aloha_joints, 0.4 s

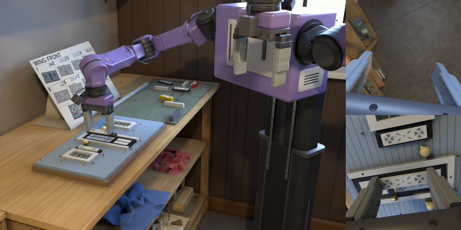R joints 50 56 123 98 33 112 -36, 508 -297 84, -1 1 -100, 57 -82 -1, 71. L joints 164 62 41 114 -14 -121 82, 401 301 396, 0 0 -100, 0 100 0, 94. Torso joints 825. Base. Camera 947 816 600, -51 -77 -37, -83 55 -1
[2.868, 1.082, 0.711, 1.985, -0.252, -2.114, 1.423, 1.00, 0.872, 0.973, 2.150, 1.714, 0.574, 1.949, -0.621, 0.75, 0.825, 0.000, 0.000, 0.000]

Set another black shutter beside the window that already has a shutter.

[2.869, 1.081, 0.710, 1.985, -0.250, -2.115, 1.423, 1.00, 1.080, 0.608, 2.039, 1.249, 0.510, 1.946, -0.707, 0.65, 0.824, 0.000, 0.000, 0.000]
